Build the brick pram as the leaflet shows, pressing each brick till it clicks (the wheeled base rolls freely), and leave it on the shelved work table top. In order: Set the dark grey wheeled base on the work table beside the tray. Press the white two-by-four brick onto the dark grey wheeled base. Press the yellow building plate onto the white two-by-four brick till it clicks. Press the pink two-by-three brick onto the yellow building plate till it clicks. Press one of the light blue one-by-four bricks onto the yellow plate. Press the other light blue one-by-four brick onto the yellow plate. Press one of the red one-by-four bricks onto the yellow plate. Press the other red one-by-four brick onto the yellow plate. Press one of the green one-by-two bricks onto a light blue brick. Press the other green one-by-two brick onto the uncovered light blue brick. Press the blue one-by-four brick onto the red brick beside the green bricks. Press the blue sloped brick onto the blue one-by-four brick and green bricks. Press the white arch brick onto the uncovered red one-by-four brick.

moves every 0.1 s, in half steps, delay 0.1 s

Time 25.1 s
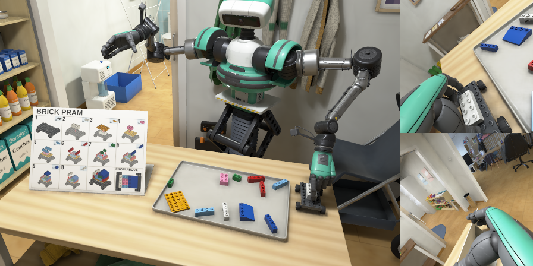C529 R424574540506535406400504495096t515488623i521606624m504606625r487607622l472604602e442604657 L600669455499600500524501597047t515496624i514411625m506456568r490458558l478460553e658578532

L500498503r500501505l501502503
Lr500501503
L501494501m500500501r500500502l500500502
L500490500
L500482500
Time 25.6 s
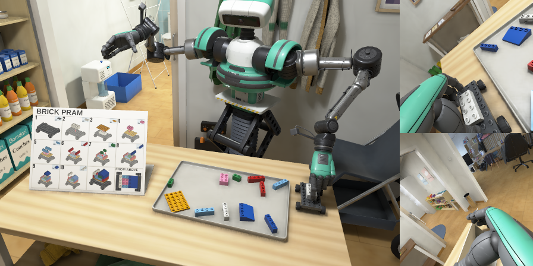C529 R424574540506535406400504495096t515488623i521606624m504606625r487607622l472604602e442604657 L600668456499600499524501597046t515495624i514411625m506456574r490460566l479462558e658578533

L499478501l500499501
L500480500
L500486500
hold
hold
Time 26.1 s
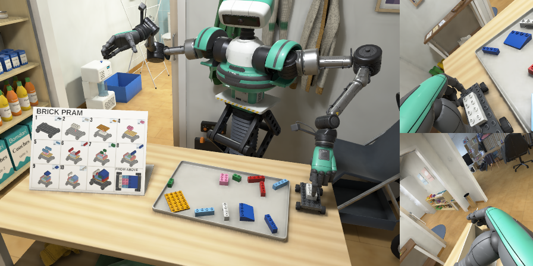C529 R424574540506535406400504495096t515488623i521606624m504606625r487607622l472604602e442604657 L600664456499600499524501597046t515495624i514411625m506456574r490459566l479461560e658577534

hold
Lt500495500i500506500
Lt500489500i500512500
Lt500489500i500512500
Lt500489500i500512500
Lt500491500i500512500
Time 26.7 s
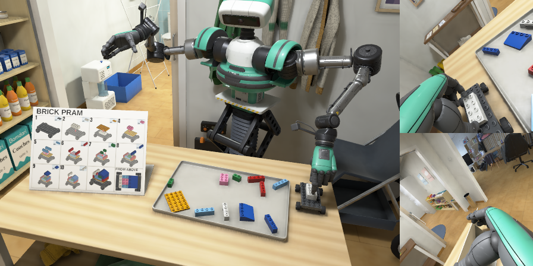C529 R424574540506535406400504495096t515488623i521606624m504606625r487607622l472604602e442604657 L600664456499600500524501597029t515484624i515423625m506456574r490459566l479461560e658577534

L501500499t500491500i500511500
Lt500491500i500506500
Lt501498499i501505499
Lt501488497i502515496m500500498r500500498l500500498
L500500500501500499500t500498500i500501500m500500501r500501500l501500500
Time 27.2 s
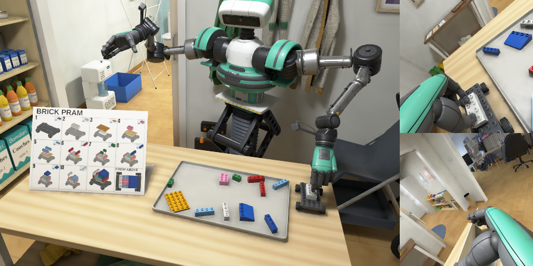C529 R424574540506535406400504495096t515488623i521606624m504606625r487607622l472604602e442604657 L600664456499600500524501597011t515473624i515437625m506456574r490459566l478461560e658577534

Lt501492498i501506498m500500499r500500499l501500499
Lt500503502i499493502m500500501r500500501l500500501
Lt500503501
L500500500
hold
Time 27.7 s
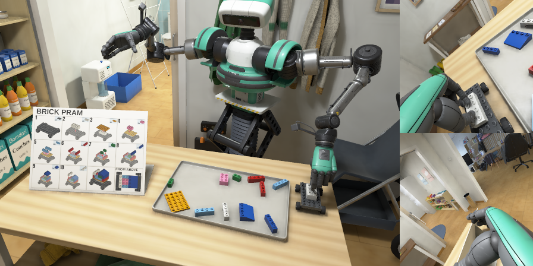C529 R424574540506535406400504495096t515488623i521606624m504606625r487607622l472604602e442604657 L600664455500600500524500597008t515470624i515437625m506456574r490460566l478461559e658577534

L500502500
L501504499
L500508500
L500512500
L500516500i500498500
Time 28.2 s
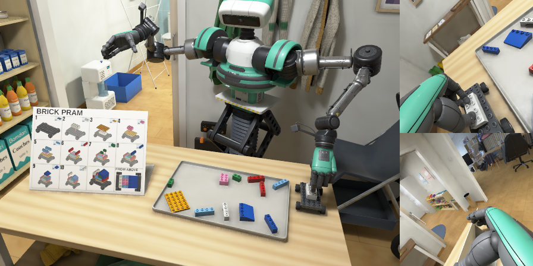C529 R424574540506535406400504495096t515488623i521606624m504606625r487607622l472604602e442604657 L600665455500600500524500597008t515470624i515438625m506456574r490460566l478461559e658577533

L501522501
L501530501t499501501
L501536501i499497501
L504540501
L506546502
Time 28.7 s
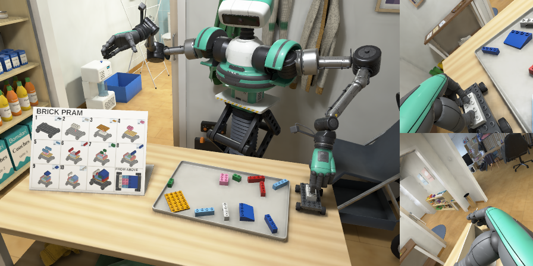C529 R424574541506534406400504495096t515488623i521606624m504606625r487607622l472604602e442604657 L600666455499600498524502597006t515467624i515436625m506456574r490460566l478461559e658578532

L504552504t500505502
L501506493501500501500t500507502
hold
R502500489 Lt501508501
L501508499t500505500
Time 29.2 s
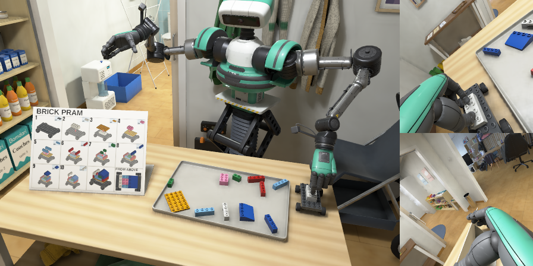C529 R424574539506535406400504495096t515488623i521606624m504606625r487607622l472604602e442604657 L599666453498600498524502597008t515470624i515436625m506456574r490460566l478461560e658578533

L502508504499500499500
L501506501t500504501i499497500
hold
L501502499
hold
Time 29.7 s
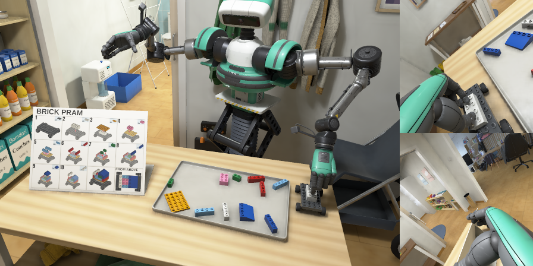C529 R424574540506535406400504495096t515488623i521606624m504606625r487607622l472604602e442604657 L600666454499600498524503597009t515471624i515436625m506456574r490460566l478461560e658578532

Li499497501
L501498501
L503494500i499496501
L501490499
L501488499
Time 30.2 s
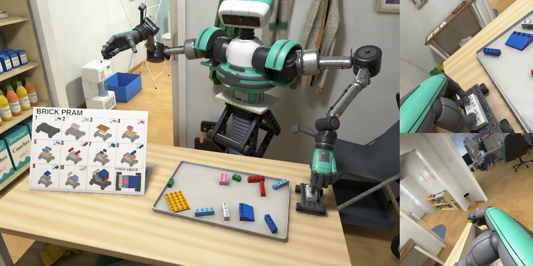C529 R424574540506535406400504495096t515488623i521606624m504606625r487607622l472604602e442604657 L600665454499600498524502597013t515474625i515434626m506456574r490460566l478461559e658577533

Lt500499500i500501500
Lt500497499
Li500502499
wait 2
Lt500505502i500493502
Lt500518503i499479503
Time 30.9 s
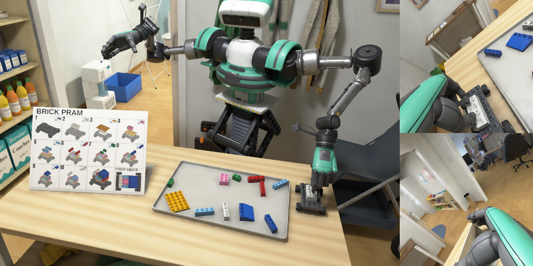C529 R424574540506535406400504495096t515488623i521606624m504606625r487607622l472604602e442604657 L600664454499600498524503597012t515473625i515434626m506456574r490460566l478461560e658577533

Lt500531501i499467500
Lt500533497i500469496
Lt500523496i501481496
hold
hold
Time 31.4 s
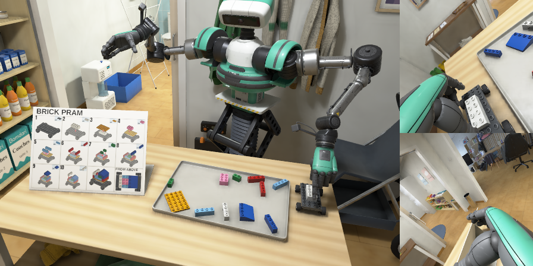C529 R424574540506535406400504495096t515488623i521606624m504606625r487607622l472604602e442604657 L600664454499600498524503597068t515510624i515397625m506456574r490460566l478461560e658577533

hold
hold
L492500501500502500500t500492501i500503501
L482500500500504500500t500486501i500509501
L463502499500508500500t500486500i500512501
L448502499501512499500t500488494i500512497
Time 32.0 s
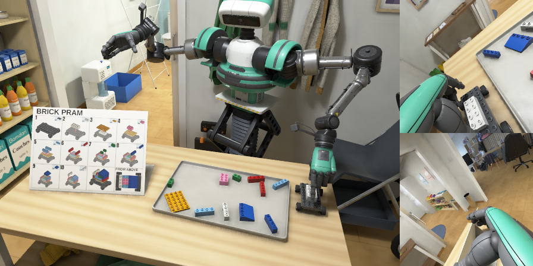C529 R424574540506535406400504495096t515488623i521606624m504606625r487607622l472604602e442604657 L597664454499600498525502597057t515501624i515403626m506456574r490460566l478461560e657578532

L428502497501518499500t500490491i500512490
L410504495500522500500t500496494i500506493
L399504496500524500500t500497493i500504492
L394506496500526500500t500497498i500502500
L391504497500526500500t500489497i501510499m500500498r500500498l501500498
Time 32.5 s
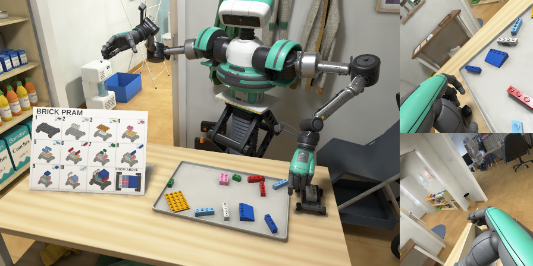C529 R424574540506535406400504495096t515488623i521606624m504606625r487607622l472604602e442604657 L579665453499600499540501592038t515490615i515417616m506456574r490460566l478461559e652584522

L391504497500526500500t500497498i500502500m499500500r500500499l501500500
L391504497500526500500t500493497i500506497m500500498r500500498l500500499
L392506498500526500500t501491497i501510497m500500497r500500497l500500498
L392504495499526501500t501490498i502511497
L394506496500526500500t499509500i499492498m500500503r500500502l500500502
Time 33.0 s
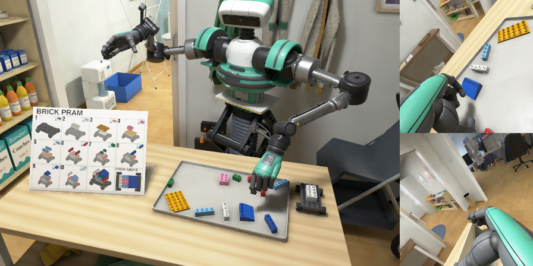C529 R424574540506535406400504495096t515488623i521606624m504606625r487607622l472604602e442604657 L548667451500600500563500578019t516477610i516430613m506456571r490460563l479461557e635599506

L392504495500526500500t499512501r500500502l500500502e424532462
L391504497500524500500m500500503r500500502
L391502497499524501500t500504500r500500501l500500501
L392506498499526501500
L394506496499526501500
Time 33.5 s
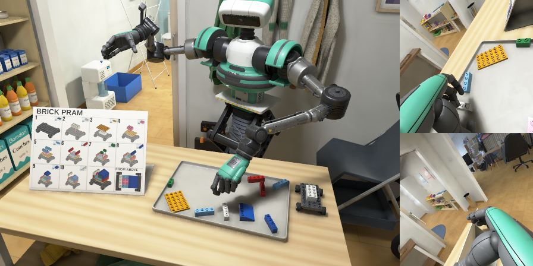C529 R424574540506535406400504495096t515488623i521606624m504606625r487607622l472604602e442604657 L519668450500600501579500562034t515487611i515419612m506456574r490460566l478461559e613607497

L394506496500526500500
L396506496500524500500
L403504497500522500500
L419504498499518501500
L436502497499516501500
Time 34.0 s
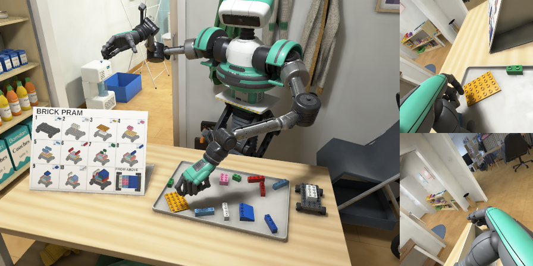C529 R424574540506535406400504495096t515488623i521606624m504606625r487607622l472604602e442604657 L493670449501600501590499543035t515488611i515419612m506456574r490460566l478461560e587612496

L457502497499510501500
L474500499499506501500
hold
hold
L500500500
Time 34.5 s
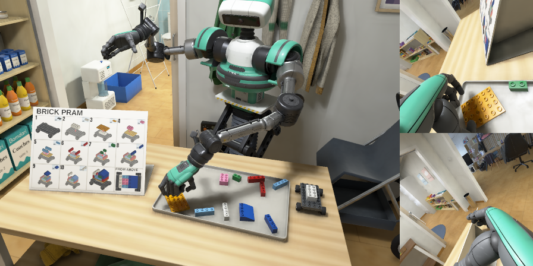C529 R424574540506535406400504495096t515488623i521606624m504606625r487607622l472604602e442604657 L484670448500600501593500536035t515488611i515419612m506456574r490460566l478461560e579612498

hold
L500502500t500503504i500497504
L500506500t500505509i500497508
L500512500i500497507
L499522501499500499500t500502504i500497504
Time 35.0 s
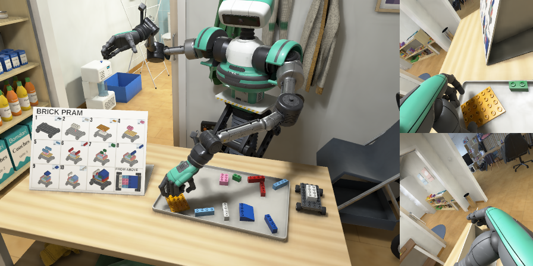C529 R424574540506535406400504495096t515488623i521606624m504606625r487607622l472604602e442604657 L484671448500600501593500536041t515492618i515415618m506456574r490460566l478461560e579613498

L499530501
L499532501
L500528500t500501500
L500522500
L501516499
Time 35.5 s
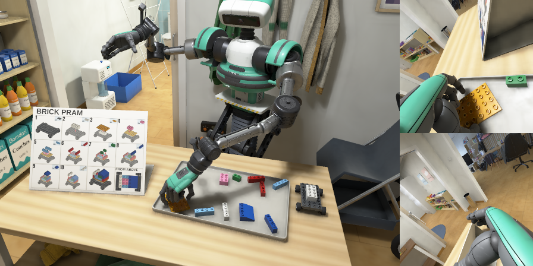C529 R424574540506535406400504495096t515488623i521606624m504606625r487607622l472604602e442604657 L484678449500600500593499536043t515493620i515413620m506456574r490460566l478461560e577616500

L500508500
L501508501
hold
hold
L501510499t500498498i500503496
L501514499t501492489i501508487
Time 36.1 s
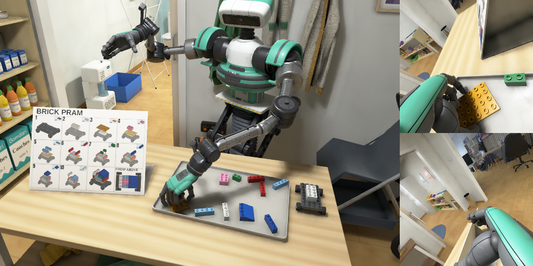C529 R424574540506535406400504495096t515488623i521606624m504606625r487607622l472604602e442604657 L484679449501600500593499536043t515493620i515413620m506456574r490460566l478461560e576616500

L500516500t501488491i501508494
L500514500t500495501i500503503m500500498r500500499l501500499
L500510500t499499505m500500497r500500498l501500498
L503516500m500500497r500500497l501500497
Lt500497502m500500497
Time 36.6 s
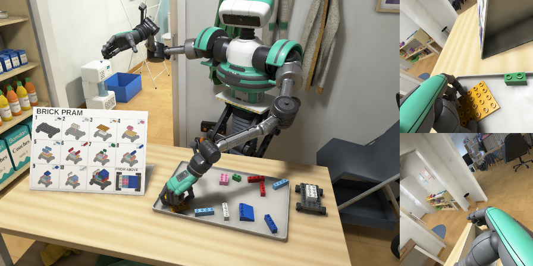C529 R424574540506535406400504495096t515488623i521606624m504606625r487607622l472604602e442604657 L484679448499600499593501536035t515488616i515419616m506456572r490460564l479461558e576616500

Lt500497501r500499498l500499498
L503516500
L504510501
L503504500e504492496
L503498500
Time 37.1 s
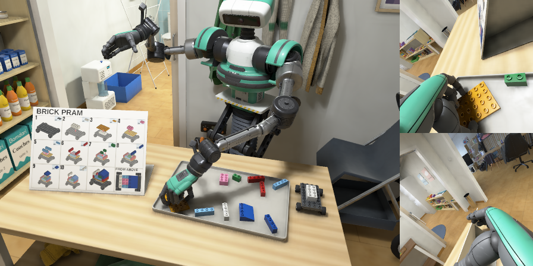C529 R424574540506535406400504495096t515488623i521606624m504606625r487607622l472604602e442604657 L484679449500600500593500536035t515488616i515419617m506456570r491459562l479460556e577616499

L503490500
L503480500t500497499i501503499
L503466500
L509456502t500498499
L537458501500506500500t500498499i500502499m500500499r499500499
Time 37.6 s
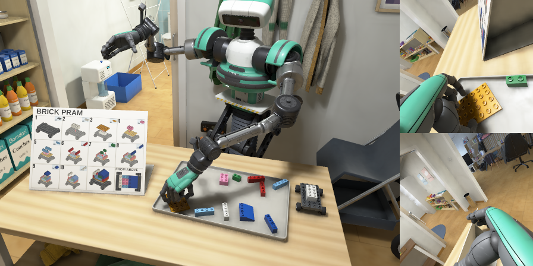C529 R424574540506535406400504495096t515488623i521606624m504606625r487607622l472604602e442604657 L484674448500600500593500536030t515485616i516422617m506456570r491459562l479460556e579613498

L568468502500510500500t500501493i500499493m500500505r500501504l500501504
L595480501500514500500t500502493i500499493m500500505
L606488504500516500500t500501494i500499494
L611490502503516500500t500498496i500502497
L594492503503514500500t500499500
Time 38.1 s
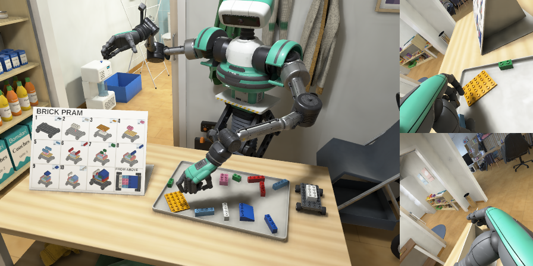C529 R424574539506535406400504495096t515488623i521606624m504606625r487607622l472604602e442604657 L502668449500600499596500528030t515485609i516422609m506456574r491460566l479461560e597611496

L552494501t501494500i501506498m500500498r499499498l500500498
L517500502501504499500t501499499i500501500m501500500r499500500l501500500
L500500500m500500501r500500501l500500501
Lm500500501l500500501
Li500499500
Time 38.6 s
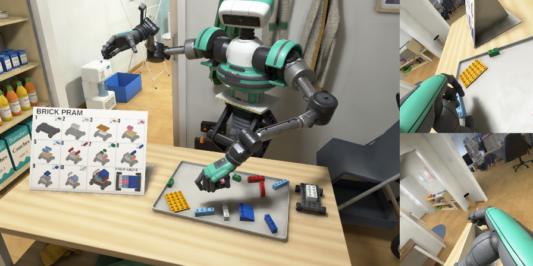C529 R424574540506535406400504495096t515488623i521606624m504606625r487607622l472604602e442604657 L514667450500600500598500521025t516482607i516425607m507456574r490460566l479461559e608610497

Li500499500
L497500500t499505504i499494504
L489500501500498500500
L476502500500496500500t499504504i499496503
L463502499500494500500
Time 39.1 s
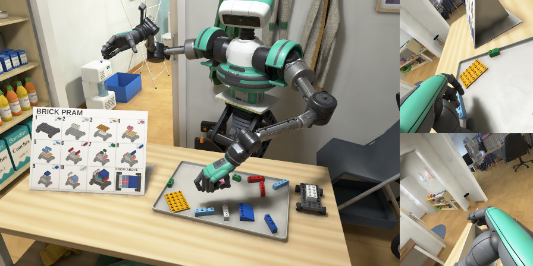C529 R424574540506535406400504495096t515488623i521606624m504606625r487607622l472604602e442604657 L513667450501600500597499522034t516487610i515419611m506456574r490460566l479461560e606610497

L446504500500492500500
L431506500500490500500
L421506499499488501500
L419506498499486501500
L429506499499488501500
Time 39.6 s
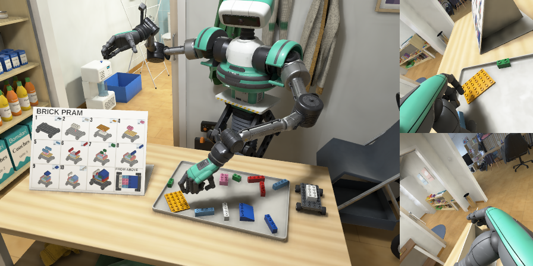C529 R424574540506535406400504495096t515488623i521606624m504606625r487607622l472604602e442604657 L499668449500600500596500529035t515488611i515418612m506456574r490460566l479461560e594612496

L442504499500490500500
L459504498500492500500
L473502500
L486500501497498500500
hold
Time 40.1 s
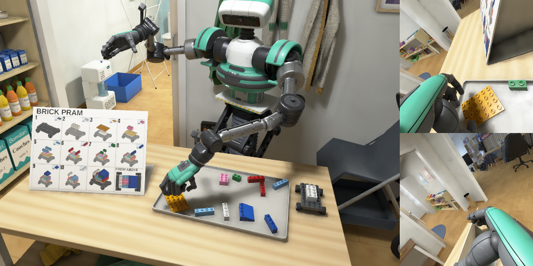C529 R424574540506535406400504495096t515488623i521606624m504606625r487607622l472604602e442604657 L484670449500600501593500537035t515488611i515418612m506456574r490460566l479461560e579613498

hold
hold
L500506500t500503504i500497505
L500514500t500505508i500495509
L500524500i500496507
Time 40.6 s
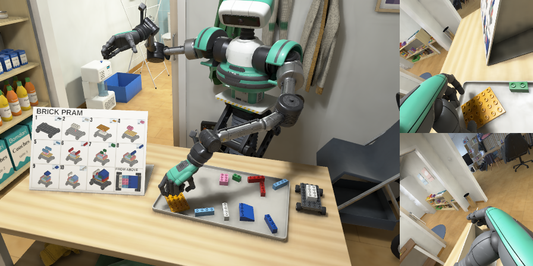C529 R424574540506535406400504495096t515488623i521606624m504606625r487607622l472604602e442604657 L484671449500600500593500537040t515491616i515415618m506456574r490460566l479461560e579613498

L501532501
L503534500
L501530501t499501500
L500522500
L500516500t500501500
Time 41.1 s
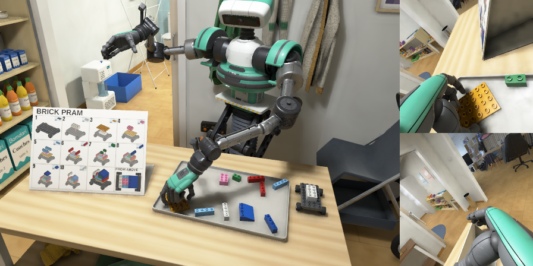C529 R424574540506535406400504495096t515488623i521606624m504606625r487607622l472604602e442604657 L484678449500600500593500537043t515493619i515413621m506456574r490460566l479461560e578616499

hold
hold
hold
L500508500t501498498i500503496
L500512500t501492490i501508488
L500514500t502488491i501508494
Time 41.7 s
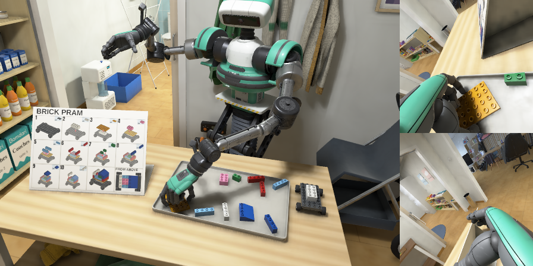C529 R424574540506535406400504495096t515488623i521606624m504606625r487607622l472604602e442604657 L484679449501600500593500537041t515492618i515416618m506456574r490460566l479461560e577617500

L500512500t500495501i500503503m500500498r500500498l500500498
L500510500t499499505m500500497r500500497
L503514500m500500497l501500498
L503520500t500495498i501504498m500500497r500499498l501499498
Lr500499498
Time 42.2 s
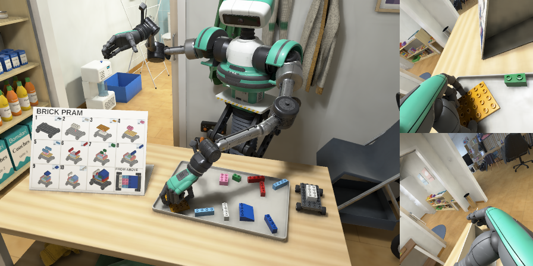C529 R424574540506535406400504495096t515488623i521606624m504606625r487607622l472604602e442604657 L484679449499600499593501537034t515487615i515419616m506456571r490460563l479461557e577617500

hold
L504518501501500499500t500494499i501505499m500500498r500500498l500500498
L504516501
L503510500t500492499i501507499m500500498r499499498
L503506500t500494499i501505499l500499499
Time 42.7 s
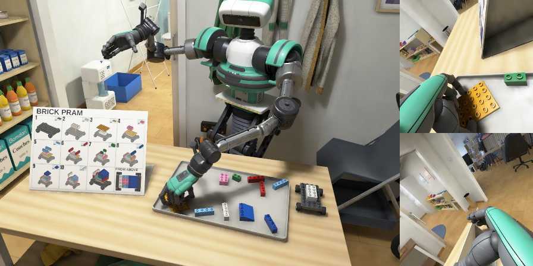C529 R424574540506535406400504495096t515488623i521606624m504606625r487607622l472604602e442604657 L484680449499600499593501537035t515488613i515419614m506456568r490459561l479460555e577617500

L503502500t500495499
L503498500
L503494500t500494499i501506499e503490497
L501490501t500493499i500507499
L500486500t500492499i500508498
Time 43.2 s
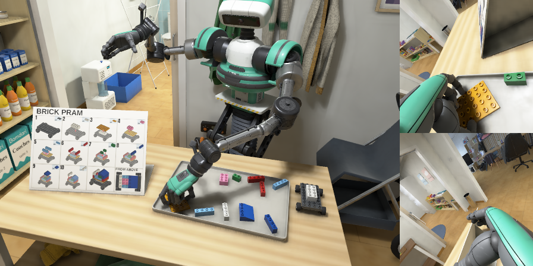C529 R424574540506535406400504495096t515488623i521606624m504606625r487607622l472604602e442604657 L484679448500600500593500537034t515487612i516419614m506456567r490458560l478459554e577617500

L500484500
L500488500t500490499i501510498m500500499r500500499l500500499
hold
Lt501488498i502511498m500499498r500499498
Li502512497m500499498l501500499
L500498500t501487497i502513497m500499498r500499498
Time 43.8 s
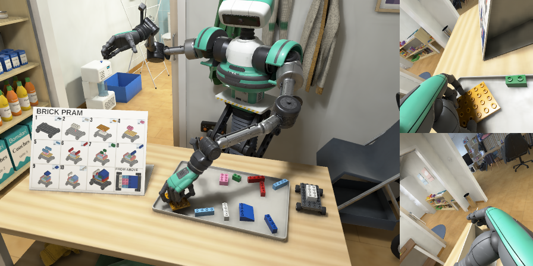C529 R424574540506535406400504495096t515488623i521606624m504606625r487607622l472604602e442604657 L484677449500600500593500537035t515487613i515419613m506455565r490458558l478459553e578615499

L500490500
L501480501t501486497i502514497m500500498l500499499
L510466501500502500500
L523458501500504500500
L552464501500508500500
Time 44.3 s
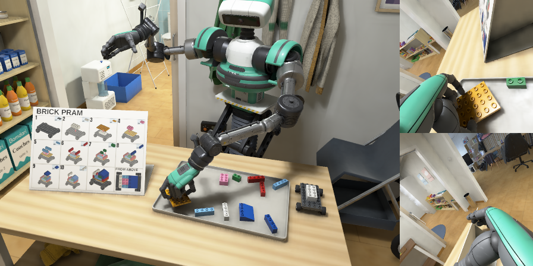C529 R424574540506535406400504495096t515488623i521606624m504606625r487607622l472604602e442604657 L486671449500600500593500536035t516487612i516419614m506455563r490457557l478458552e581613498

L582480501500512500500
L601490501500514500500
L608490502503516500500
L609490503503516500500
L609490503501518499500e591480509
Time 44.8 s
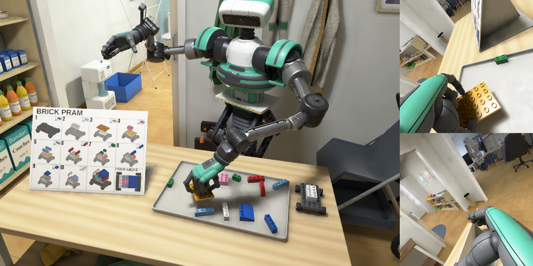C529 R424574540506535406400504495096t515488623i521606624m504606625r487607622l472604602e442604657 L510667449500600500597500525035t516487612i516419614m506455563r490457557l478458552e605611497

L606492504500518500500e587474513
L608492502501516499500
L608490502501516499500
L609492503503516500500
L609492503501518501500
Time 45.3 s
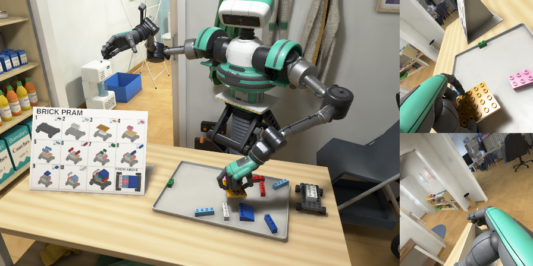C529 R424574540506535406400504495096t515488623i521606624m504606625r487607622l472604602e442604657 L538665451500600500599500510035t516487612i516419614m506455563r490457557l478458552e627604502

L609492503500518500500
L608490502501516499500
L608490502501516499500
L609490501501516499500
L608492502500516500500
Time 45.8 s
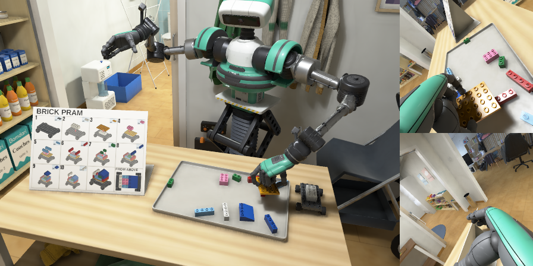C529 R424574540506535406400504495096t515488623i521606624m504606625r487607622l472604602e442604657 L563662452500600499600500497035t516487612i516419614m506455563r490457557l478458552e639597508

L606492504503516500500
L606492504503516500500
L603490501501516499500
L595494501500516500500
L575504503500512500500
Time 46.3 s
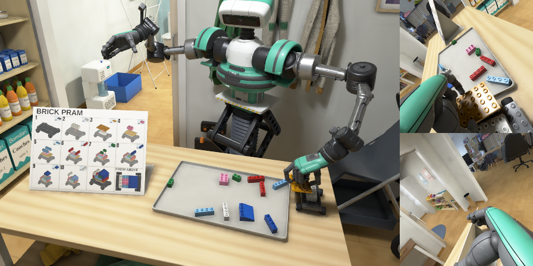C529 R424574540506535406400504495096t515488623i521606624m504606625r487607622l472604602e442604657 L593660453500600500598500481035t516487612i516419614m506455563r490457557l478458552e648587516

L554516502501508499500
L528520501
L508520499
L500512500
hold
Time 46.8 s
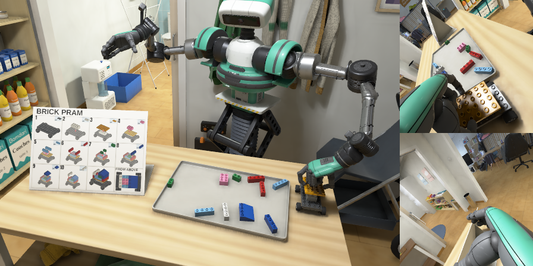C529 R424574540506535406400504495096t515488623i521606624m504606625r487607622l472604602e442604657 L600664453500600500597500478035t516487612i516419614m506455563r490457557l478458552e648587517

hold
L499502499504502498500
L497504497507502498500
L496508496510502498500
L497508497510502498500
L497508497507502498500
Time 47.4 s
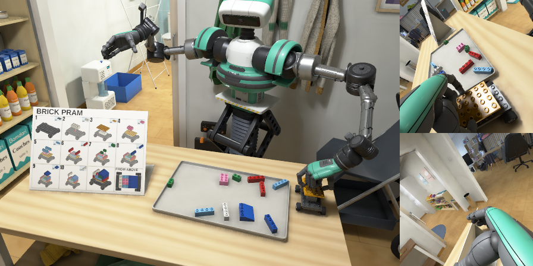C529 R424574540506535406400504495096t515488623i521606624m504606625r487607622l472604602e442604657 L599665453501600506597500476035t516487612i516419614m506455563r490457557l478458552e645590514

L499506499
L500506500
L501508501
hold
hold
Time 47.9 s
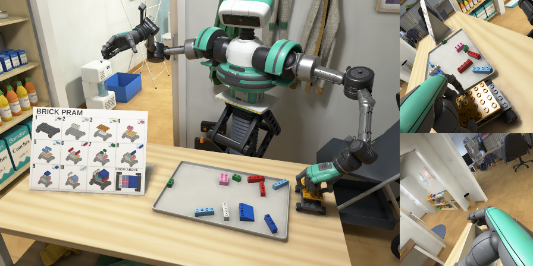C529 R424574540506535406400504495096t515488623i521606624m504606625r487607622l472604602e442604657 L599667452502600507597500476035t516487612i516419613m506455563r490457557l478458552e645592513

hold
L501510499t500483497i502516496r500500499
L500516500t501477495i503522493
L500520500i503523493l500500499
L501526501t501476494
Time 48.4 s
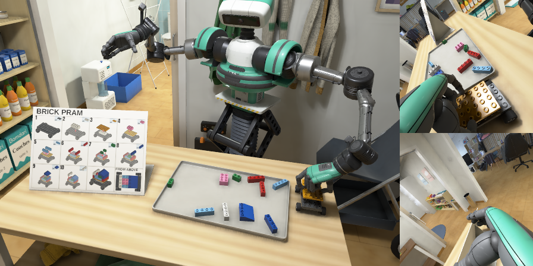C529 R424574540506535406400504495096t515488623i521606624m504606625r487607622l472604602e442604657 L599667452502600507597500476035t516487612i516419613m506455563r490457556l478458551e644592513

L501528501
L501534501
L501538501
L501544501
L503546500
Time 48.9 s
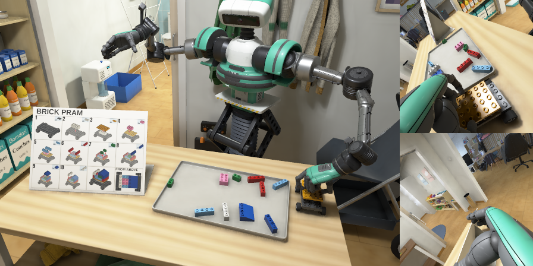C529 R424574541506534406400504495096t515488623i521606624m504606625r487607622l472604602e442604657 L599668452501600507597501476036t516488611i516419612m506455563r490457556l478458551e644593513

L503550500t501476497i502522495
L503550500t501480498i502518497
L501548501503502497500t500484500i501514499m500500501r500500501l501500501
L501540501t500488501i501510501m500500502r500500502l501501502
L503530503t499492502i500506502m500501503r500501503l501501503
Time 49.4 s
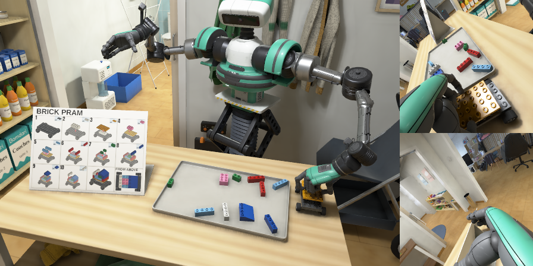C529 R424574541506534406400504495096t515488623i521606624m504606625r487607622l472604602e442604657 L599668452501600506597500476037t516489610i515419611m506455563r490457556l478458551e644593512

L504520501t499494502i500504502m500501504r500501503
L503512500m500501504r500501503l500501503
L501510501
L501512501t500495501m500500502r500501502
Lm500500502l501500501
